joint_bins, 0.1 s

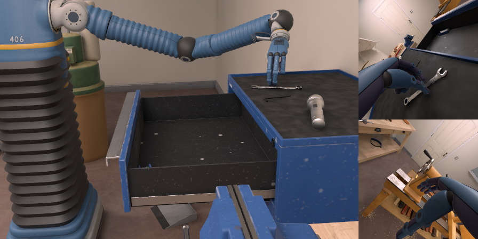R joints 97 18 -80 79 -119 84 -120, 877 41 350, 0 0 -100, 100 0 0, 116, tips 15 -27 139, 23 111 142, 6 111 142, -11 111 137. L joints -1 69 38 64 92 -82 -55, 498 1010 184, 16 -5 -99, -93 32 -17, 22, tips 15 -22 144, 23 -59 142, 6 -60 142, -9 -32 70. Torso joints 372. Camera 1690 636 492, -94 3 -34, 5 100 -4

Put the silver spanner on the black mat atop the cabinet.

128 128 128 128 128 128 128 255 128 128 128 128 128 128 128 128 128 128 128 128 123 124 136 139 123 128 141 49 128 127 128 128 128 128 128 128 128 128 128 128 128
